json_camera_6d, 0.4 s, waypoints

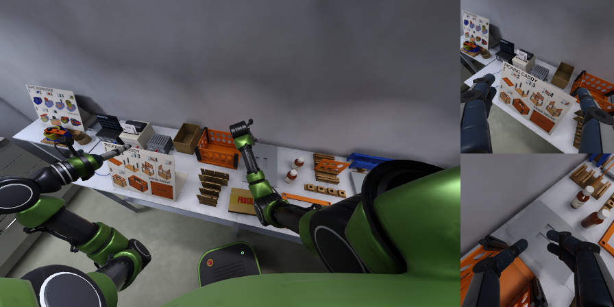R 123 -82 900, 56 25 79, 59 55 -59, 30, tips 0 -24 145, 12 23 147, -12 23 147. L -442 -8 539, -21 -35 91, 97 -19 14, 126, tips 0 75 145, 12 -74 147, -12 -74 147. Base. Camera 899, 0 -58 -81
{"right": {"position": [0.123, -0.082, 0.900], "rotation": [0.589, -0.793, -0.159, 0.587, 0.554, -0.590], "gripper": 0.030, "thumb": [0.000, -0.024, 0.145], "index": [0.012, 0.023, 0.147], "middle": [-0.012, 0.023, 0.147]}, "left": {"position": [-0.442, -0.008, 0.539], "rotation": [-0.127, -0.915, -0.382, 0.970, -0.194, 0.143], "gripper": 0.126, "thumb": [0.000, 0.075, 0.145], "index": [0.012, -0.074, 0.147], "middle": [-0.012, -0.074, 0.147]}, "base": [0.000, 0.000, 0.000]}

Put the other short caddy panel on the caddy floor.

{"right": {"position": [0.282, -0.057, 0.881], "rotation": [0.717, -0.629, -0.301, 0.312, 0.675, -0.668], "gripper": 0.030, "thumb": [0.000, -0.024, 0.145], "index": [0.012, 0.023, 0.147], "middle": [-0.012, 0.023, 0.147]}, "left": {"position": [-0.442, -0.008, 0.539], "rotation": [-0.127, -0.915, -0.382, 0.970, -0.195, 0.143], "gripper": 0.126, "thumb": [0.000, 0.075, 0.145], "index": [0.012, -0.074, 0.147], "middle": [-0.012, -0.074, 0.147]}, "base": [0.000, 0.000, 0.000]}
